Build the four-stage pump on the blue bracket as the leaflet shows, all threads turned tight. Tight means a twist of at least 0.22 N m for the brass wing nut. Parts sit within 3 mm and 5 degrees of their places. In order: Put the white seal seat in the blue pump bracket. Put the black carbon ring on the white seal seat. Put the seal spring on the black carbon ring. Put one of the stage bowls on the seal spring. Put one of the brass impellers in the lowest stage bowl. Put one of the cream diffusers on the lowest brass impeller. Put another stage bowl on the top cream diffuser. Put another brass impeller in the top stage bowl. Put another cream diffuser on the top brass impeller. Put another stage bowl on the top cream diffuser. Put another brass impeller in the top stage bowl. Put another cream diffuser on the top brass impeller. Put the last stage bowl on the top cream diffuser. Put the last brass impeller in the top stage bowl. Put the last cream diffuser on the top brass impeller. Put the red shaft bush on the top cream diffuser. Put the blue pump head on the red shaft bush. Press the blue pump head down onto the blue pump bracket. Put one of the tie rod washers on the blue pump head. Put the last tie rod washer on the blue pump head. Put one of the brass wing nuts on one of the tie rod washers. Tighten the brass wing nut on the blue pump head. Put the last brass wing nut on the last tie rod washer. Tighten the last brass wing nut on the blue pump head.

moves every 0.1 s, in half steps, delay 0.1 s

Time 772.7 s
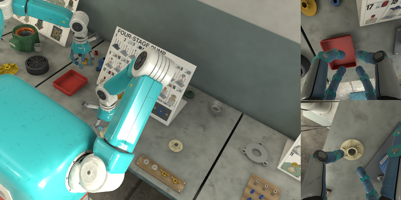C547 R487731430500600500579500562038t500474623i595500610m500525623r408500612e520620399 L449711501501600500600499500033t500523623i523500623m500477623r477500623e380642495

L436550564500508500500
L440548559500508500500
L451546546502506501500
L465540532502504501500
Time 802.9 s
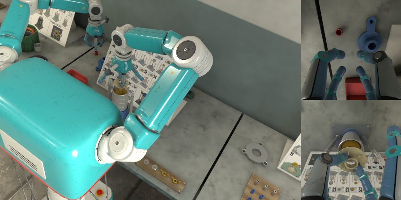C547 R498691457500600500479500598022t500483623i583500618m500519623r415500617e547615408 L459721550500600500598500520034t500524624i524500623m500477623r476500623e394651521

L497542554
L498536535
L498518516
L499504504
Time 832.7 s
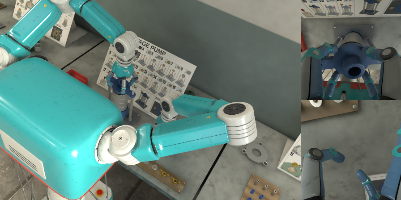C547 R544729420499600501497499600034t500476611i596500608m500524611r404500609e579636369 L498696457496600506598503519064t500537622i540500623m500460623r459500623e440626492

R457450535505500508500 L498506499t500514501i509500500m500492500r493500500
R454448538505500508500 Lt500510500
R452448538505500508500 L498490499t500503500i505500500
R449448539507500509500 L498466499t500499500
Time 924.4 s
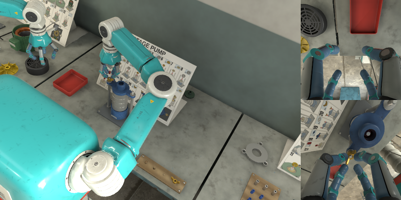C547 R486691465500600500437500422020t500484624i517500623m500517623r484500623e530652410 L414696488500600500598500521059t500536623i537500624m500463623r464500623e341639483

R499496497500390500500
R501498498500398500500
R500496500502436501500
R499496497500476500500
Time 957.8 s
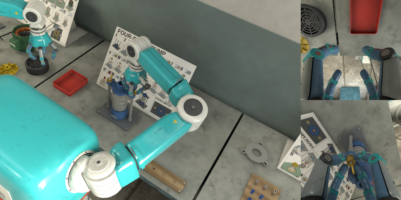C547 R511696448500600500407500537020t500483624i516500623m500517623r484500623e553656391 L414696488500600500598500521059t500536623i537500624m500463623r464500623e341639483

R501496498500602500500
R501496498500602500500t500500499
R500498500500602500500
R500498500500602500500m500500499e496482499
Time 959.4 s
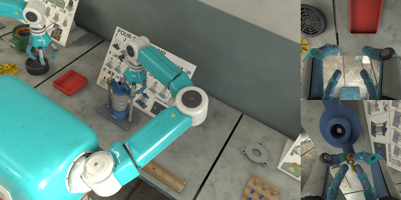C547 R511695448501600500599499485021t500483623i516500623m500517623r484500623e551644388 L414696488500600500598500521059t500536623i537500624m500463623r464500623e341639483

R498470499500438500500m500498499
R499488497500406500500m500499500
R500498500500392500500m500501500
R500498500500390500500m500501500
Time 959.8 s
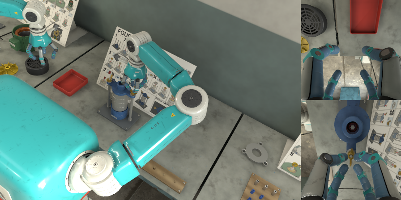C547 R511691448500600500594499534019t500484623i516500623m500516623r484500623e551643388 L414696488500600500598500521059t500536623i537500624m500463623r464500623e341639483

R498496499500390500500
R499496497500390500500e500510504
R499498497501390498500
R499498497501392498500
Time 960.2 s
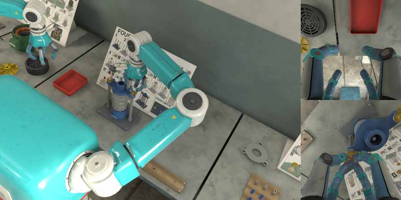C547 R511690449500600500540500592020t500484623i516500623m500517623r484500623e552647389 L414696488500600500598500521059t500536623i537500624m500463623r464500623e341639483

R498498499500390500500
R500498500500390500500
R501498498500390500500e500512504
R499496497500390500500
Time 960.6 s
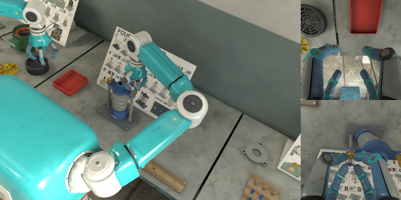C547 R511691449500600500462500592020t500484623i516500623m500517623r484500623e552651391 L414696488500600500598500521059t500536623i537500624m500463623r464500623e341639483

R499496497500390500500
R498498499501390498500
R498498499501390498500e501498498
R499498497500390500500e500486496
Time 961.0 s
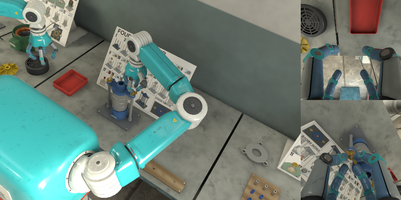C547 R511691449501600500407501536020t500484623i516500623m500517623r484500623e552654391 L414696488500600500598500521059t500536623i537500624m500463623r464500623e341639483

R499496497500390500500
R498496499502390501500
R498498499500392500500e503506499
R499498497501392498500e500486496
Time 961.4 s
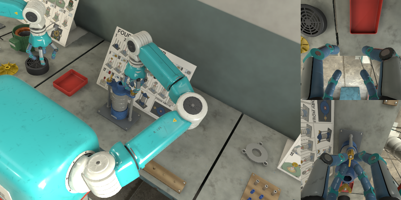C547 R511691449500600500410500457020t500484623i516500623m500517623r484500623e552653391 L414696488500600500598500521059t500536623i537500624m500463623r464500623e341639483

R499496497501390498500
R500496500500390500500e499504502
R500498500500390500500
R499498497500398500500
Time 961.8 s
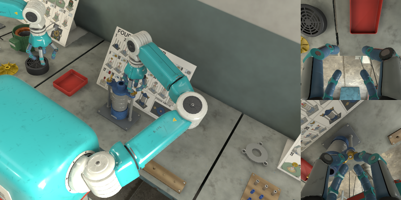C547 R511690449501600500468500405020t500484623i516500623m500517623r484500623e552653391 L414696488500600500598500521059t500536623i537500624m500463623r464500623e341639483

R499498497500434500500
hold
hold
hold
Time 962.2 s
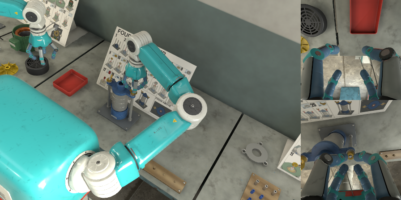C547 R511691449501600500506500400020t500484623i516500623m500517623r484500623e552655392 L414696488500600500598500521059t500536623i537500624m500463623r464500623e341639483

hold
hold
R499496497
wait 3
R499516497500510500500
R499534497500528500500
R500528500500562500500
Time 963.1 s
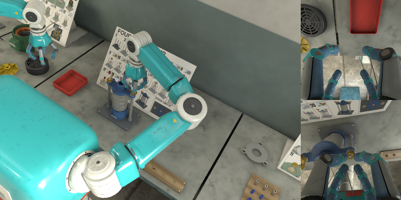C547 R511692448501600500504500400020t500484623i516500623m500517623r484500623e552655392 L413696488501600500598500521059t500536623i537500624m500463623r464500623e341639483

R500508500500592500500e502490494
R498498499500608500500i500500501
R499498497500610500500
R500498500500610500500
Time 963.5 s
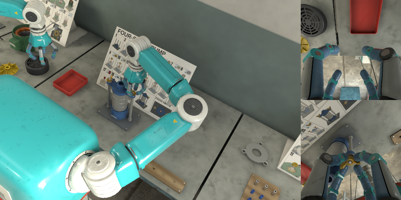C547 R511696448501600500447500415020t500484623i517500623m500517623r483500623e553655391 L413696488501600500598499521059t500536623i537500624m500463623r464500623e341639483

R500496500500610500500
R501496498500612500500e500486496
R501498498500612500500i499500499
R501498498500610500500r500500499
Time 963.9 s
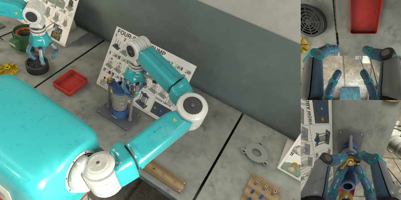C547 R511696448500600500402500480020t500484623i517500624m500517623r483500623e553653390 L413696488500600500598500521059t500536623i537500624m500463623r464500623e341639483

R501498498500610500500e498480495
R501498498500612500500
R501496498500612500500
R501496498500610500500
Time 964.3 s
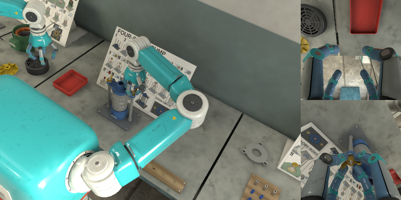C547 R511696449501600500418500558020t500484623i516500623m500517623r483500623e552649389 L413696488500600500598500521059t500536623i537500624m500463623r464500623e341639483

R501496498500610500500
R499496497499610502500e498482493
R499498497499612502500
R499496497500610500500r501500500
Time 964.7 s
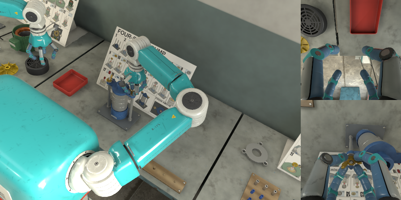C547 R511696449500600500486500599020t500484623i517500623m500517623r483500623e552646389 L414696488500600500598500521059t500536623i537500624m500463623r464500623e341639483

R499496497500610500500
R499496497500610500500r501500501e493478495
R499498497500610500500
R498498499500612500500
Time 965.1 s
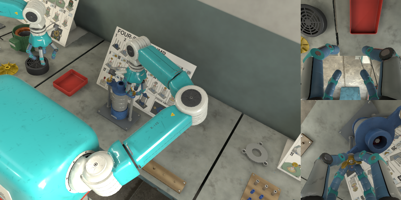C547 R511696448500600500562500578020t500484623i517500623m500517623r483500623e551642388 L414696488500600500598500521059t500536623i537500624m500463623r464500623e341639483

R501498498500612500500
R501496498500610500500e493478495
R501494498500600500500
R500478500500550500500r500500499
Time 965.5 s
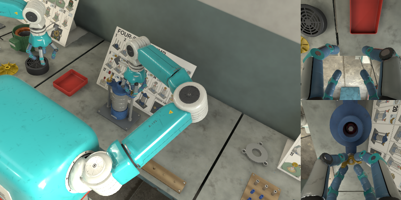C547 R511696448500600500600500509020t500484623i518500623m500517623r483500624e549638387 L414696488501600500598499521059t500536623i537500624m500463623r464500623e341639483

R501464498500492500500
R499470497502438501500i498500499
R499486497502406501500i499500500
R500496500501392498500e505516504
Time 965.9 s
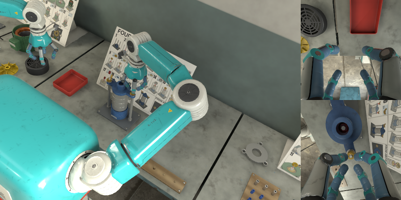C547 R511691448500600500600500505020t500484623i517500623m500517623r484500623e549637387 L413696488501600500598500521059t500536623i537500624m500463623r464500623e341639483

R500498500501392498500
R498498499500390500500
R499498497500390500500e504516506
R499498497500390500500
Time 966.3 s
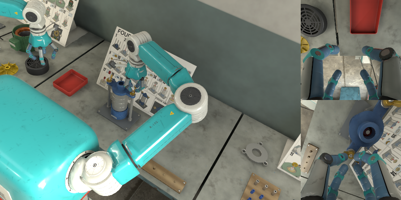C547 R511691448500600500566499575020t500484623i516500623m500517623r484500623e550641388 L413696488500600500598500521059t500536623i537500624m500463623r464500623e341639483

R499498497501390498500
R498498499501390498500
R498498499500390500500
R498496499500390500500e503514503
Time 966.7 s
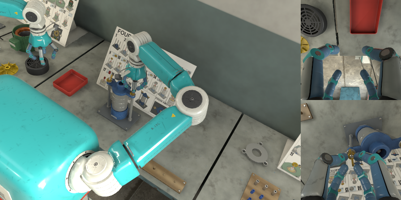C547 R511691448501600501491500600020t500484623i516500623m500517623r484500623e551645389 L414696488501600500598500521059t500536623i537500624m500463623r464500623e341639483

R499496497500390500500
R499496497501392498500
R500498500501392498500e500512504
R498498499500390500500
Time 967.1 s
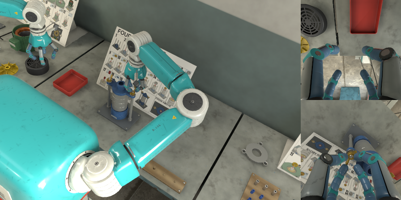C547 R511690448500600500422500562020t500484623i516500623m500517623r484500623e552648390 L413696488500600500598500521059t500536623i537500624m500463623r464500623e341639483

R499498497500390500500
R499498497500390500500
R501498498501390498500e500512504
R498496499501390498500
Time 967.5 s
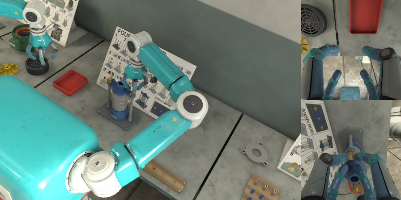C547 R511691448500600500401500486020t500484623i516500623m500517623r484500623e552651391 L414696488500600500598500521059t500536623i537500624m500463623r464500623e341639483

R498496499500390500500
R498498499500390500500e501498498
R501498498500390500500e500486496
R499496497500392500500
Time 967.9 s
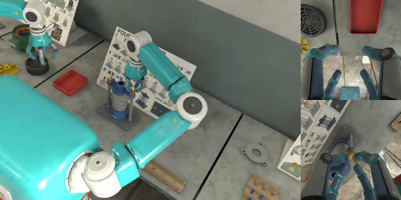C547 R511691449500600500442500419020t500484623i516500623m500517623r484500623e552653391 L414696488500600500598500521059t500536623i537500624m500463623r464500623e341639483

R499498497502398501500
R500498500502434501500
hold
hold
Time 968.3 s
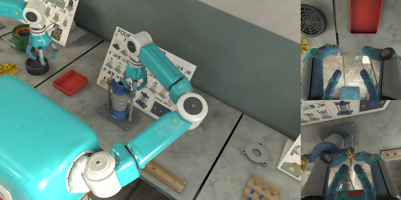C547 R511691449500600500506500400020t500484623i516500623m500517623r484500623e552654391 L414696488500600500598500521059t500536623i537500624m500463623r464500623e341639483

hold
R499518497500504500500
R499536497500514500500e505512498
R499528497500552500500e503502497
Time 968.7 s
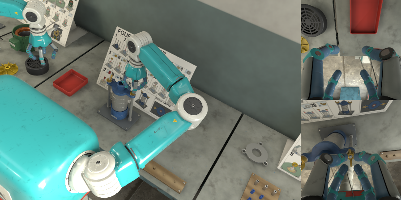C547 R511692449500600500506500400020t500484623i516500623m500517623r484500623e552655391 L414696488501600500598500521059t500536623i537500624m500463623r464500623e341639483

R499506497500590500500
R499496497500608500500
R501498498500612500500
R501498498500614500500e500486496
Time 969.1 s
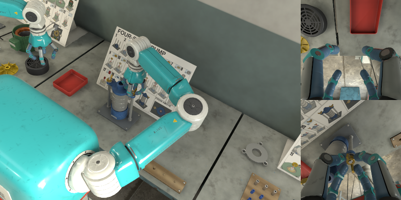C547 R511696448500600501453501412021t500483623i516500623m500517623r484500623e553654391 L413696488501600500598499521059t500536623i537500624m500463623r464500623e341639483

R501498498500614500500
R501496498498612499500
R501496498499612502500e496484499
R499498497499612502500
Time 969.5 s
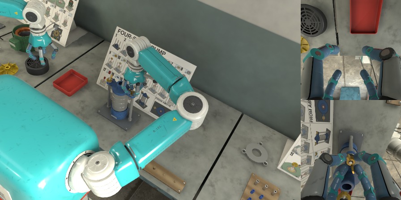C547 R511696449501600500403501476020t500484623i516500623m500517623r484500623e553651390 L413696488500600500598500521059t500536623i537500624m500463623r464500623e341639483

R499496497500612500500t500499500m500499500
R499498497500612500500
R499498497500614500500e498482495
R499498497500614500500
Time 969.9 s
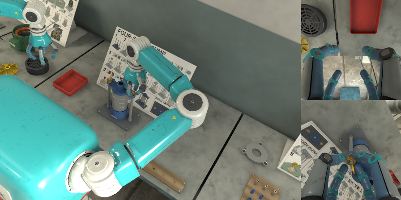C547 R511696449501600500416500554021t500483623i516500623m500518623r484500623e552649389 L414696488500600500598500521059t500536623i537500624m500463623r464500623e341639483

R498496499500612500500
R500496500500612500500m500498499e495482496
R501498498500612500500t500501500
R501496498500612500500
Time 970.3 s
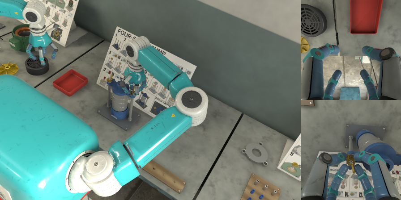C547 R511696449501600500494500600022t500482623i516500623m500517623r484500623e551644388 L414696488500600500598500521059t500536623i537500624m500463623r464500623e341639483

R501496498500612500500e496480494
R501498498500614500500m500498499
R499498497500614500500
R499498497502612501500e494480493
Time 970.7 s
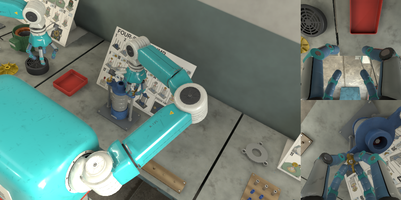C547 R511696449501600500562500579021t500483623i516500623m500517623r484500623e550641388 L414696488501600500598499521059t500536623i537500624m500463623r464500623e341639483

R501496498502612501500m500498500
R499496497500612500500
R499494497500602500500e491478497
R499478497500550500500
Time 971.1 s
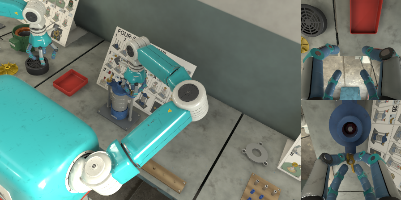C547 R511696449501600500600499508020t500483623i516500623m500516623r484500623e549637387 L413696488500600500598500521059t500536623i537500624m500463623r464500623e341639483

R499462497500490500500
R499470497500440500500
R499488497500408500500m500500499
R500498500500392500500m500501500e508518503
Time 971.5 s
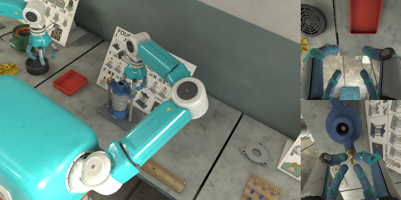C547 R511691448501600500599499514019t500483623i516500623m500515623r484500623e548636386 L413696488501600500598499521059t500536623i537500624m500463623r464500623e341639483

R500498500500390500500
R498496499500390500500
R499498497500390500500
R498498499500390500500e505516504
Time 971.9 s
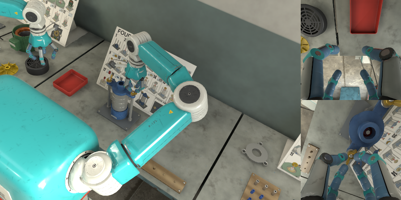C547 R511691448500600500566500575020t500483623i516500623m500516623r484500623e549639387 L413696488500600500598500521059t500536623i537500624m500463623r464500623e341639483

R498498499500390500500
R498496499500390500500
R501498498501390498500
R501498498503390499500e503512503
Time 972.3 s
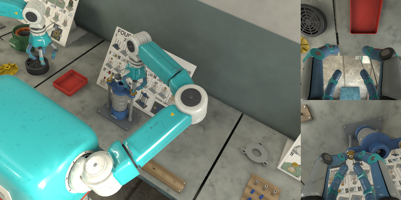C547 R511691448500600500492500600020t500483623i516500623m500516623r484500623e551643388 L413696488501600500598499521059t500536623i537500624m500463623r464500623e341639483

R499498497500390500500
R499496497500392500500
R498498499500392500500
R498498499500390500500e502516505
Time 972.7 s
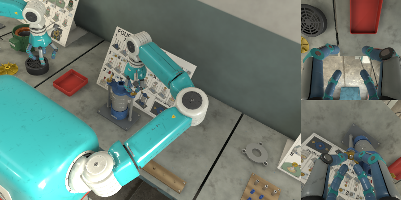C547 R511691448500600500422500563020t500483623i516500623m500516623r484500623e552646389 L413696488501600500598499521059t500536623i537500624m500463623r464500623e341639483

R498498499501390498500
R499496497501390498500
R499498497500390500500e501510503
R501498498500390500500
